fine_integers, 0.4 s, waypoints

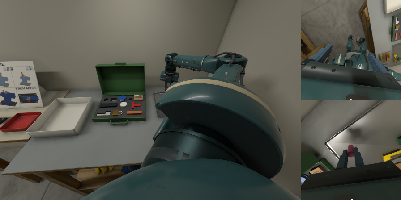R 273 -671 88, 1 -1 -100, -97 -26 0, 20. L 309 169 563, 0 0 -100, 0 -100 0, 110. Base. Head -60 41. Camera 71 -73 519, 38 -66 -65, -87 -50 0
27304,-67146,8848,24912,-19047,226,2010,30937,16893,56323,31403,14,4,11000,0,0,0,-10511,7098

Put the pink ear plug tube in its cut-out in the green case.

34786,-56903,10193,26206,-17326,141,1510,30949,16923,56297,31400,21,6,11000,-16,5,1,-10506,7097
